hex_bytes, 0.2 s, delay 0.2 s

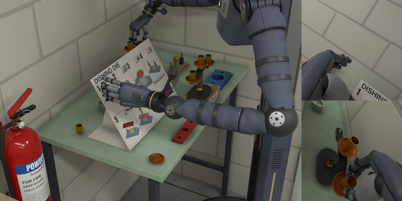R -67 847 1960, 1 100 1, -87 1 -50, 20, tips 13 29 124, 24 64 125, 6 63 125, -10 40 63, -21 40 57. L -108 686 1262, -42 18 89, 88 32 35, 96, tips 15 12 123, 21 -106 124, 4 -106 125, -13 -107 122, -28 -104 102. Base. Camera 989, -1 51 86, 100 2 0

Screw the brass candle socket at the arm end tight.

80B8077FC814810CB2F3E80C7FC7FC8008008008008008008017FF7ED7FF80D7F4800800800800800800000800800800800800800800800800800800800800800800800800800
